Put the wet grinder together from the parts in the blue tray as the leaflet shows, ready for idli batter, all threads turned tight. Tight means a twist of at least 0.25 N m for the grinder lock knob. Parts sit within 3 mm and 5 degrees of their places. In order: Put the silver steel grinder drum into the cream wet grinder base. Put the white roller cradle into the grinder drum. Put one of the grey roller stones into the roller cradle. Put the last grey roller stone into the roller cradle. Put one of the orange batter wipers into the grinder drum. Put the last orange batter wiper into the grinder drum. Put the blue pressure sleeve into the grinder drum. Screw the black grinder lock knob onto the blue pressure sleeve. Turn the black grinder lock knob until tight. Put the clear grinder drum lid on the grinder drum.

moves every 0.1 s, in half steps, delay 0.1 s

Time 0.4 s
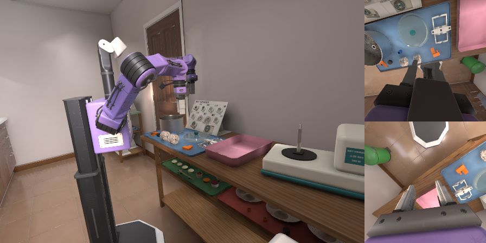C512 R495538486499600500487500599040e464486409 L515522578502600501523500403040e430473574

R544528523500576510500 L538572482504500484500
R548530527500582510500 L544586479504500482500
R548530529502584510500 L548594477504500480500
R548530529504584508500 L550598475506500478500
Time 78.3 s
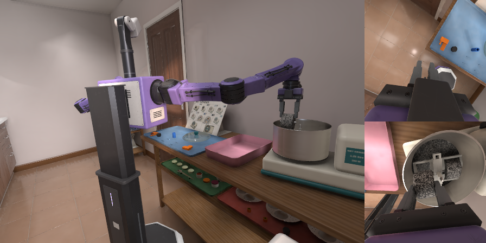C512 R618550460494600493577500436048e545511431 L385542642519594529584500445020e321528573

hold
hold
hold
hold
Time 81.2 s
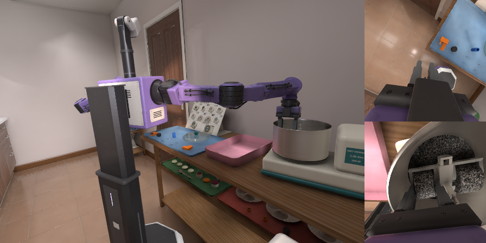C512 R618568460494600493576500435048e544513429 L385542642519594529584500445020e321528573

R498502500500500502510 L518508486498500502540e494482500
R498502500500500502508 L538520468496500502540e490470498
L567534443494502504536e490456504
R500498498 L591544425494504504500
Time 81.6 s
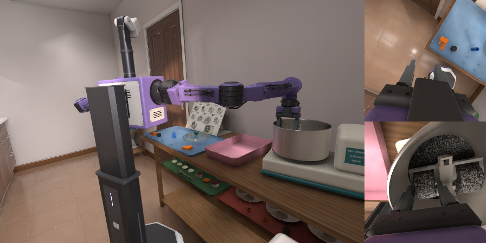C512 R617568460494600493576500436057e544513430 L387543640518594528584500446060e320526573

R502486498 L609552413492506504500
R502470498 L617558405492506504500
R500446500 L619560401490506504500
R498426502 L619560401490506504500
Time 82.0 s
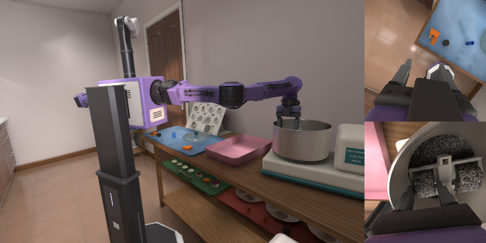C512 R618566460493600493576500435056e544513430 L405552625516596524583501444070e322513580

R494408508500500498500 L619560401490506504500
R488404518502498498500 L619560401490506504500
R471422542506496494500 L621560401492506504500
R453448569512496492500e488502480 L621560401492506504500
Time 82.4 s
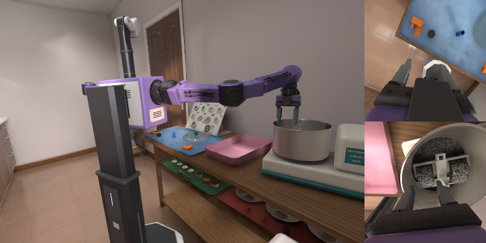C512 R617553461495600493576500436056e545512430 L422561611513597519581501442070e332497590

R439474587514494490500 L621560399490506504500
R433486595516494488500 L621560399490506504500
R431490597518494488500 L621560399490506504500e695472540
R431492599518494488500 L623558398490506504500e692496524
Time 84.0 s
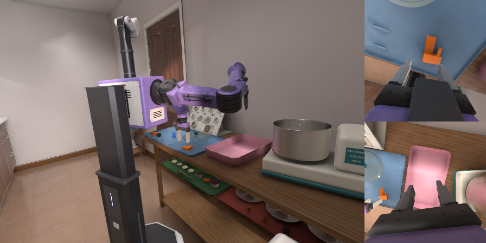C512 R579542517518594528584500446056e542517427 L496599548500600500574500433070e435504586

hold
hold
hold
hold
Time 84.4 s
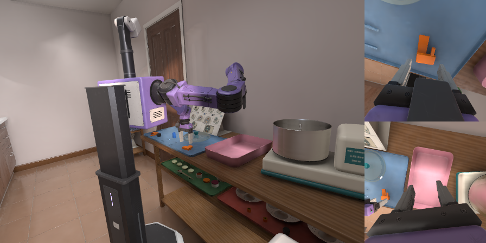C512 R578542518518594529584500446056e542517427 L498600546500600500574500432070e435504585

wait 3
R500502500
R502502500
hold
hold
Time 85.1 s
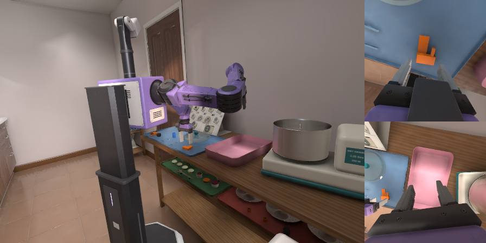C512 R579542518518594529584500446056e542517427 L498600547500600500574500432070e435504585

hold
L502514500
L502530502
L502544502
L502550502
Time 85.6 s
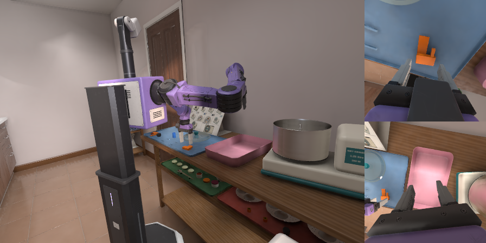C512 R579542518518594529584500446056e542517427 L498602547500600500574500432070e436506585

Re500498500 L500548500e506536494
L500542500
L500526498
L500514500
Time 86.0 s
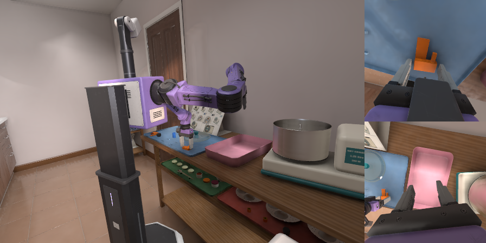C512 R579542518518594529584500446056e542517427 L498610547500600500574500432070e437511583

hold
hold
hold
R484502508500502504484 L498498500500500500460
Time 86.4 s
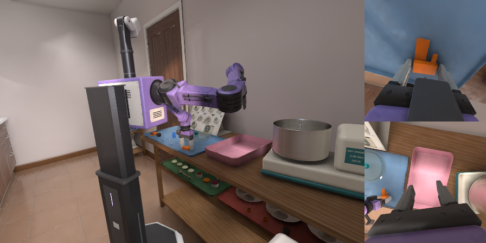C512 R579542518518594529584500446056e542517427 L498611547500600500574500432070e437512583

R466504518500504510500 L498498500500500500460
R442506533502508518500 L500500500500500500460
R425508545502510526500 L500500500500500500490
R407512555504512532500 L500500500500500500490
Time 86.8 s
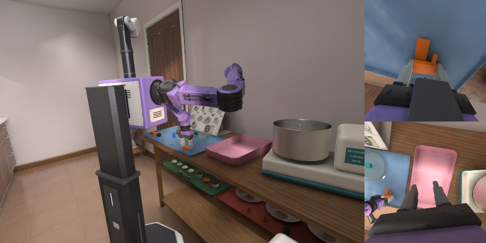C512 R573543521513595529583505444040e543516429 L498611547500600500574500432057e437512583

R395514561504512536500 L500494500498498500490
R387514563506512538500 L500472502496496502500
R385512565506512538500 L502446504492488504500
R385512567508514538500 L508422508482470512500e486470516
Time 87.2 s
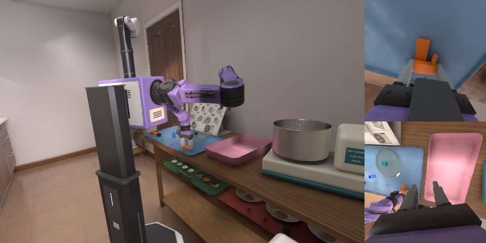C512 R559545530499595531577520440040e546512432 L498610547500600499574500433057e437511584

R385512567510514538500 L514410512472450520500e484484518
R385512567512514540500 L522410516460434524500
R387510567512514540500 L524416516454428523500
R395510563512512536500 L528418518450426517500
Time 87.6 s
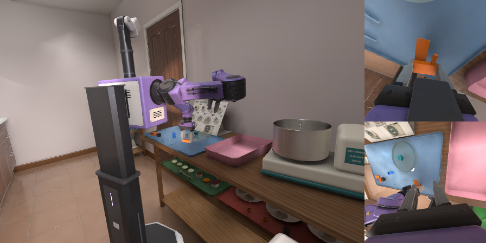C512 R538547542480591537564540435040e550506439 L501595549492598483590500456057e434507588

R407506557512512532500 L530420518448426513500
R425506545510508524500 L534418518448426507500e454510541
R444504533508506518500 L536418520448426501500
R468502520506504512500 L538418520448428495500
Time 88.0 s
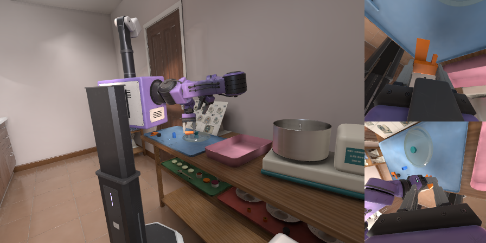C512 R524549551468584544552554434040e552502445 L506582551499588453600500497057e427507594

R484500510 L540416524450428491500
L542416523450428485500e427510547
L542418525454430483500e423512543
L534430524462440480500e428518535
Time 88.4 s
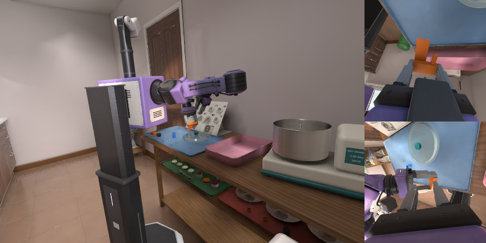C512 R521549553465582546549557434040e552502445 L512570554522574437595499533057e419508599

L526446520472454482500e448512525
L516466512482472488500e468508514
Le484504506
hold
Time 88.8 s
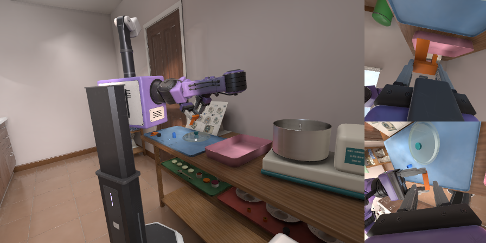C512 R521549553465582546549557435040e552502445 L517559558549558434580500560057e409510605

hold
hold
hold
hold
R492514508
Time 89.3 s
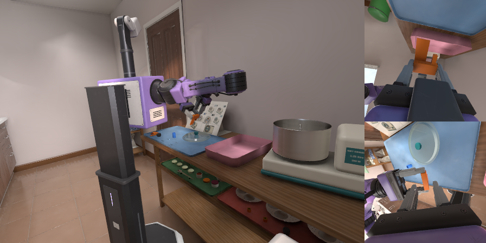C512 R521549553465582546549557435040e552502445 L517559558550557434580500560057e409510605

R486528516498500498500
R480542522
R478548526
R478546524 L498500502
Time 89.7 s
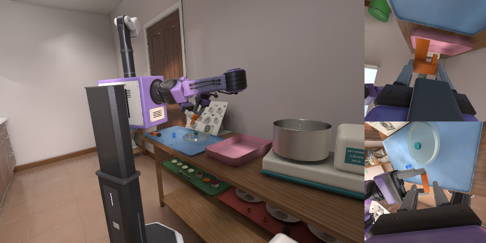C512 R519553556466583545550556434040e554500450 L517559558550557434580500560057e409510605

R482540520
R488526514
hold
hold
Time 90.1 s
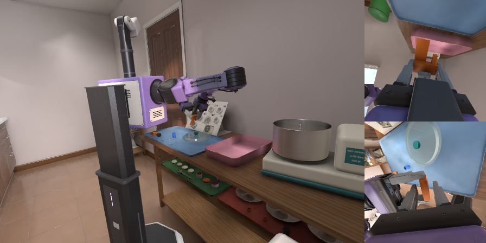C512 R516560559466583545550556434040e555499455 L517559558550557434580500560057e408510605

hold
hold
R500500500500498500460
hold
hold
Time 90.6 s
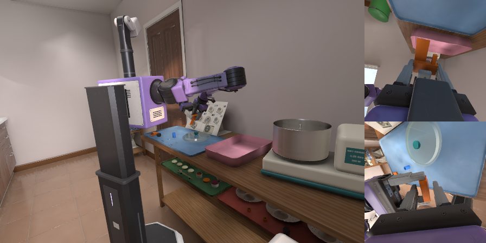C512 R516560559466583545550556434016e555499455 L517559558550557434580500560057e408510605

hold
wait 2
L500500500500500500515
hold
hold
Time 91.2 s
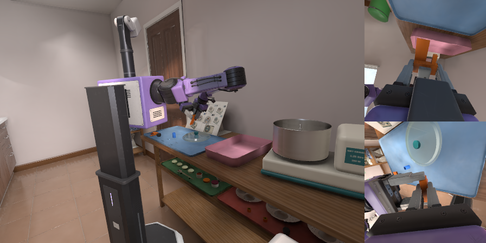C512 R516560559466583545550556435015e555499455 L517559558550557435580500561061e408510605

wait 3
L496494504
L488486514
L476476528502502500500
L463470544502504502500
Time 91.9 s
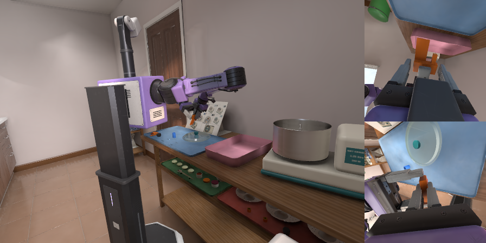C512 R516560559466583545550556435015e555499455 L516558559550557435580500561072e407509605

R508496488 L447478559506510504500e458488515
R524488470498500496500e492518462 L431498571512522508500e464490512
R549480439494498494500e483536428 L419522579518532512500e472498508
R577470409490496490500 L413540581522540514500
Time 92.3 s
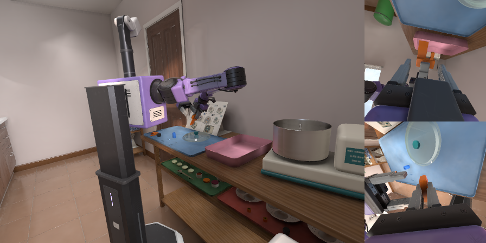C512 R518559557466583544551556434015e554501450 L508556569544561434584499555072e401507607

R595462385486494490500 L411546583524542514500
R604458371484494488500 L411550583524544512500
R608458365484492488500 L411550585526546512500e494500500
R608458365482492488500 L409550589526546510500
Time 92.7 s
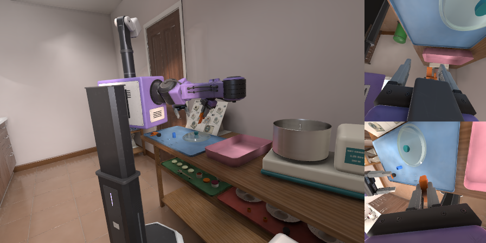C512 R531554541470587539555550433015e548510436 L495562581527571434593499537072e399507608

R610458365482492488500 L409550591528544508500
R610456365482494488500 L411550591528544506500e484502502
R610456363482494486500e463512458 L411550591530544504500e482504502
R610454363482494486500e472494466 L413550589530544504500e480508502
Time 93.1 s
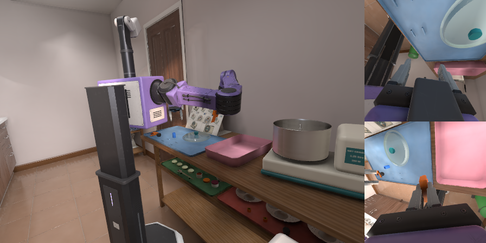C512 R551546517475592530561539431015e538521423 L479571597507582443599499510072e396507608

R610456363482492486500e476480468 L413550591530544502500e474506504
R612454365484492486500e480470472 L413550591530544500500e470508506
R612456365484492486500 L413548593528544498500e462510506
R612456363484494486500 L415548593528544496500e458510507
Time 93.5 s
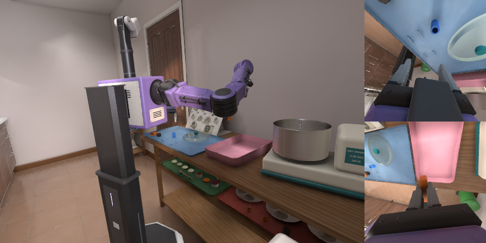C512 R568539494481596521567528431015e534517418 L466579612494590457599499485072e391508609

R612462363484494486500 L415548593528544494500e450516505
R614468363484494484500 L417548591528544492500e444518503
R614478363484492484500 L419546591528544490500e444520503
R616488361484492484500 L421546591526544488500e438522499
